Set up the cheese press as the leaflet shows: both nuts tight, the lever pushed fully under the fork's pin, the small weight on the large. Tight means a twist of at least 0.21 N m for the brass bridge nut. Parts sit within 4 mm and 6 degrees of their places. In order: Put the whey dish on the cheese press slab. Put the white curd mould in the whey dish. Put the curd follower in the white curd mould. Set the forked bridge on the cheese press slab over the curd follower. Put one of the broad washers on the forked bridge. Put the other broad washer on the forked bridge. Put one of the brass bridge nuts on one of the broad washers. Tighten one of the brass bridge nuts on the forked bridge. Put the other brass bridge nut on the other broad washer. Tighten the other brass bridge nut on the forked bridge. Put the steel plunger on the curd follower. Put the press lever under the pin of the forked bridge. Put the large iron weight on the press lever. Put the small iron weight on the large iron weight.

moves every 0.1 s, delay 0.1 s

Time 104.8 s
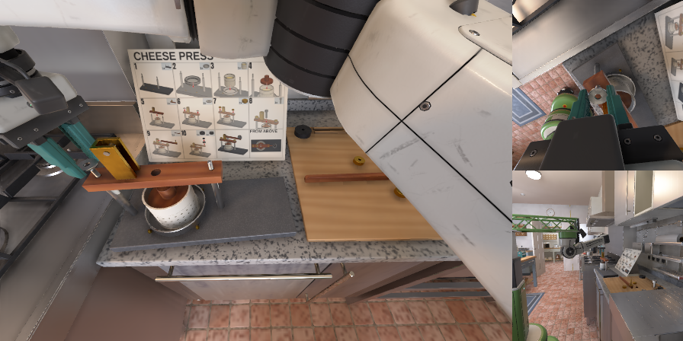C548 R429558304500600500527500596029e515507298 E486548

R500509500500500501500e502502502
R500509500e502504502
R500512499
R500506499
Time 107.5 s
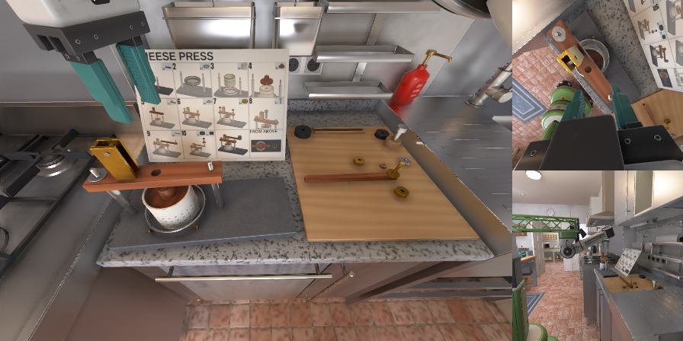C548 R463536313499600500535500594044e548493303 E486548

R554515513500503499500e553506502
R554516513499503499500e551508500
R554516513499504500500e551509497
R554516513500504500500e550510494
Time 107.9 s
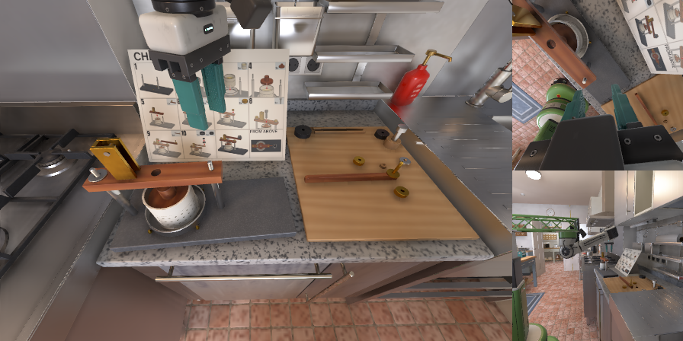C548 R486543319499600500540500592044e570496303 E486548

R553515513500504500500e548511491
R553515513500504499500e546512489
R554515513500504499500e545513487
R554516513500503500500e544513484
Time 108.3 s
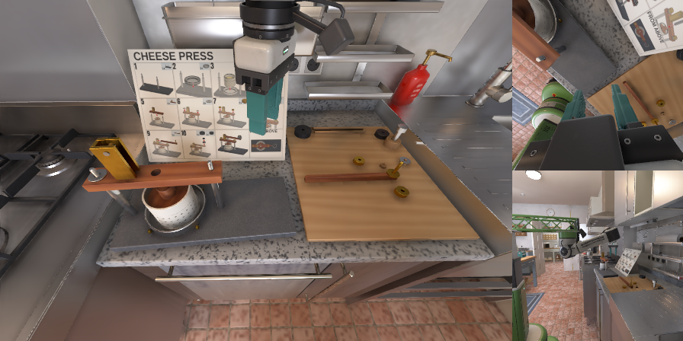C548 R509550324500600501545500589044e590502298 E486548

R554516513500503500500e542513482
R554516513500504499500e539514481
R553515513500504499500e536513480
R553515513500504500500e533513479
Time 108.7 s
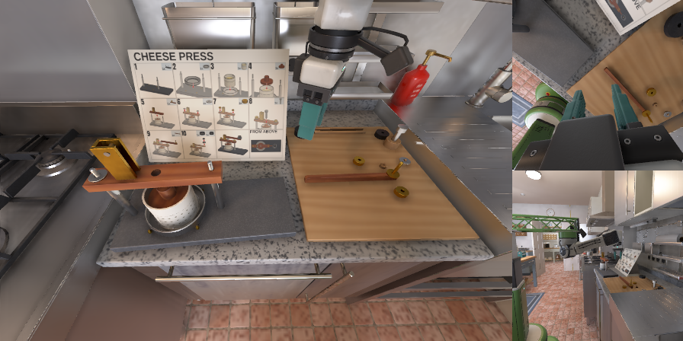C548 R531557330500600500550500587044e608508290 E486548

R554515513500504500500e532515478
R554516513500504500500e529515478
R553515513500503500500e526513478
R553515513500503499500e523513479
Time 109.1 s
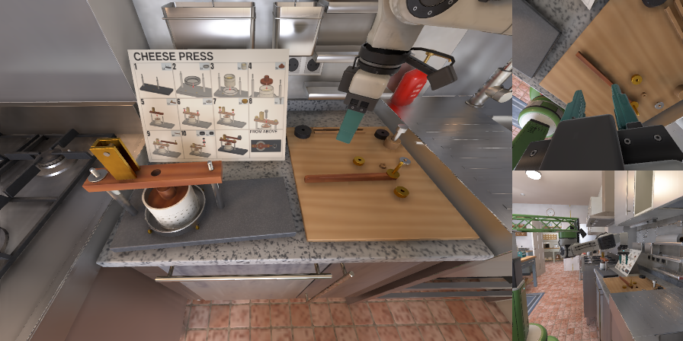C548 R554563336499600500555500584044e620514281 E486548

R554516513500504499500e520511480
R554516513500504500500e518512481
R554515513500504500500e516512482
R553515513500504500500e513513485
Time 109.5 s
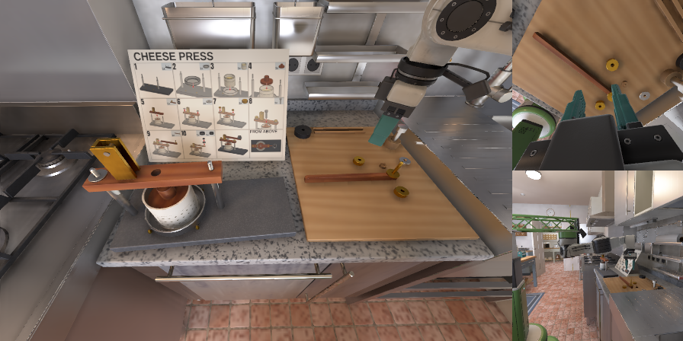C548 R577570342499600500559501581044e628519273 E486548

R553515513500504499500e511511486
R553516513500504499500e509511488
R552518513501503499500e507511491
R545525511501503500500e505513494
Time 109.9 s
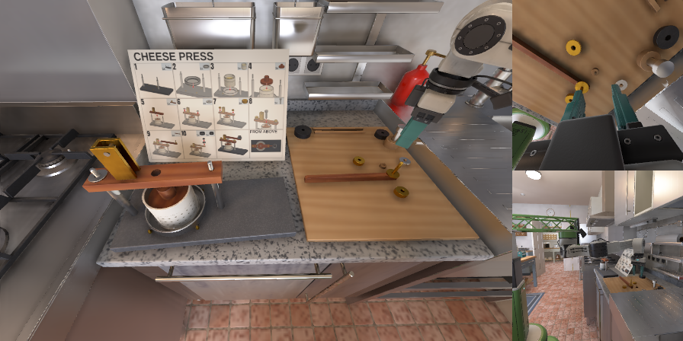C548 R599577348500600500563500577044e632524268 E486548

R536530509500503500500
R521528505
R508522503
R502512501
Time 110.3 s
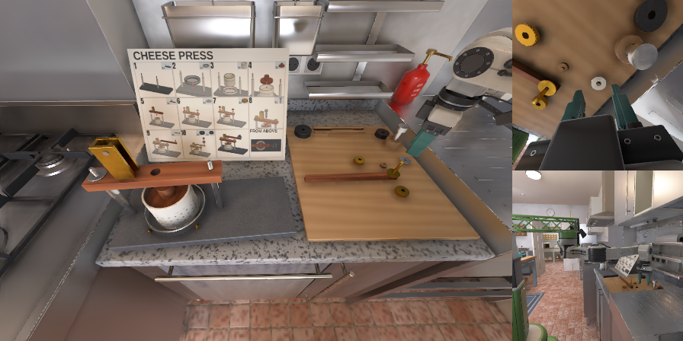C548 R610588350499600500565501576044e633530268 E486548

R500504500
hold
hold
R499507500
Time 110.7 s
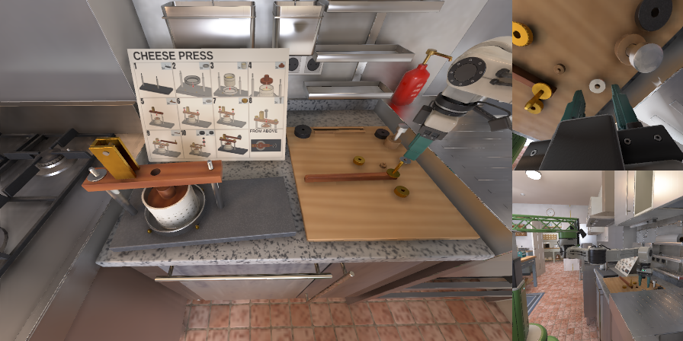C548 R610590351500600500565500576044e633531268 E486548

R499516499501500499500
R499520499
R500517499
R500510500
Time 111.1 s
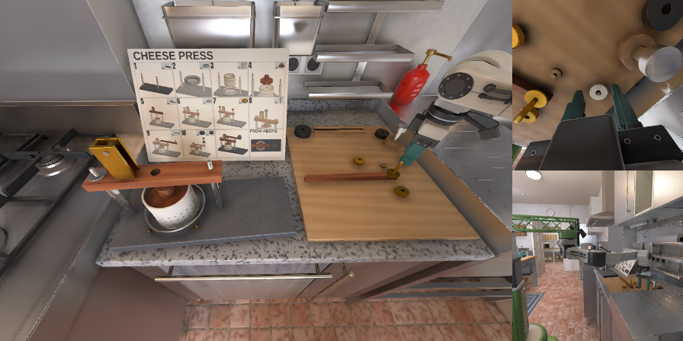C548 R610597350500600501565499576044e633535267 E486548

R500504500
hold
R500500500500500500475
hold
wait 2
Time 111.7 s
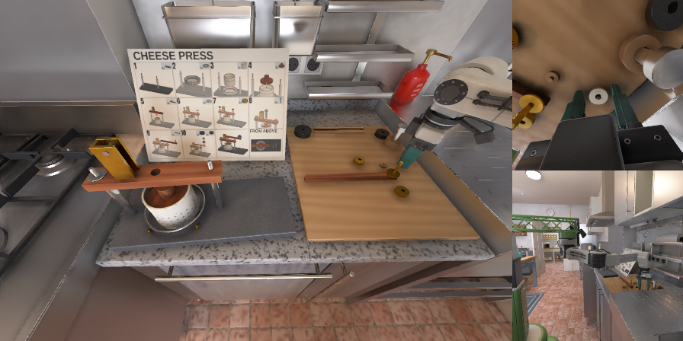C548 R610598350500600501565499576044e633536267 E486548

hold
hold
hold
hold
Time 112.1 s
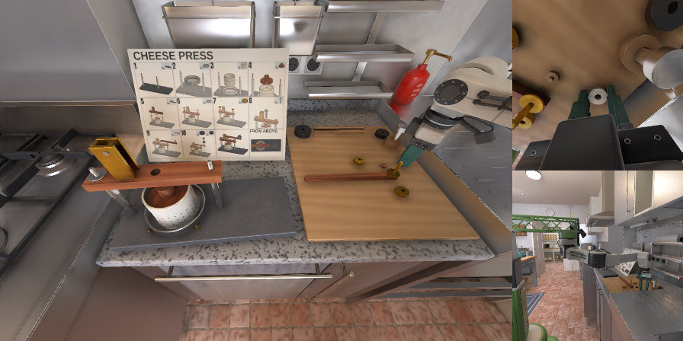C548 R610598350500600501565499576029e633536267 E486548

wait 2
R500491500
R498481499e501488499
R492468497500499500500e501479500
R483460495
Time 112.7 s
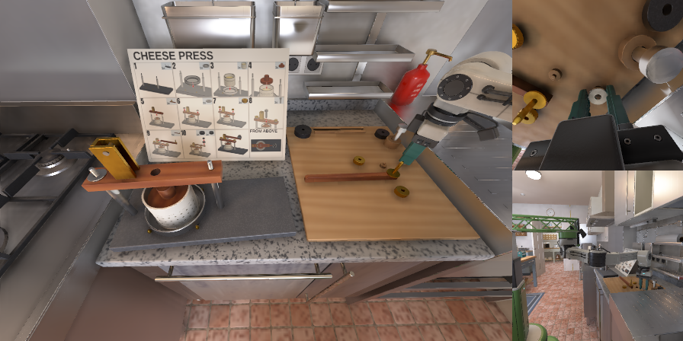C548 R609593350500600501565499576029e633532267 E486548

R470462491499498500500
R460468488500496501500e497481504
R453477486500496501500e496484505
R450483484500496500500e494489508
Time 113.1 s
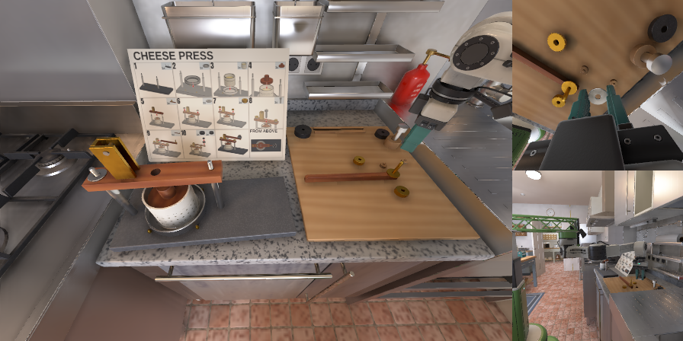C548 R596578346500600501562499578029e632523268 E486548

R448486484499495500500e491491512
R448487484499495500500e490491513
R448487485500496501500e487490516
R448487485500496501500e485491518
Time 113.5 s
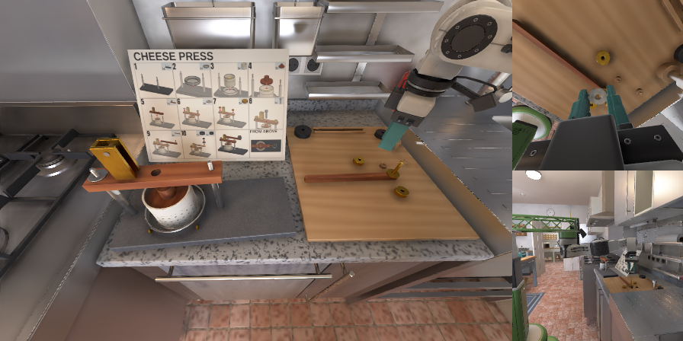C548 R574572339501600501557499582029e628519274 E486548

R448487484500496500500e483490519
R448487484500496500500e480490521
R448488484500495500500e477489522
R448487484500495501500e475488522
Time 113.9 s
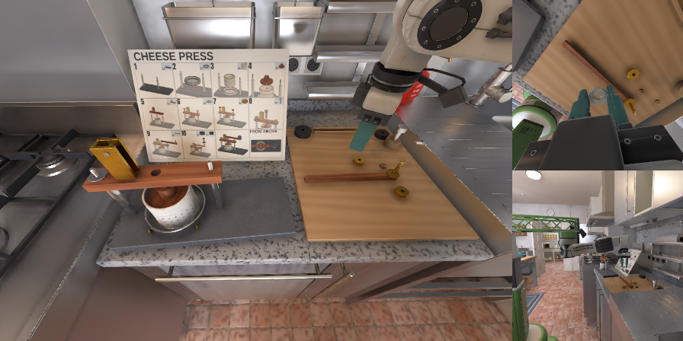C548 R552567332501600501552499585029e619515282 E486548

R448487484500496501500e471487523
R448487484499496500500
R448487485500496500500
R448487485500495501500
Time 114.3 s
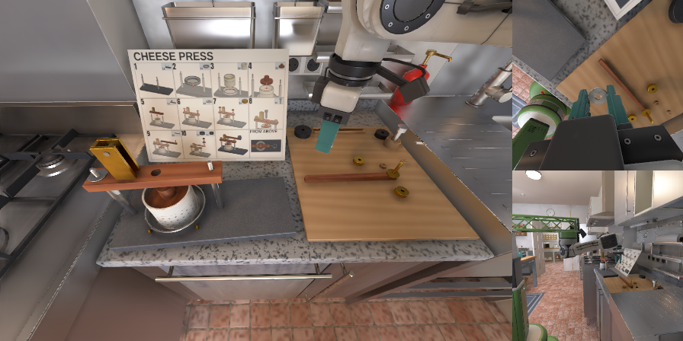C548 R530562325501600501546499589029e606510292 E486548

R449487484500495501500e461487520
R449487484500496500500e459485518
R448487484500496500500e456487517
R448488484500496500500e455488515
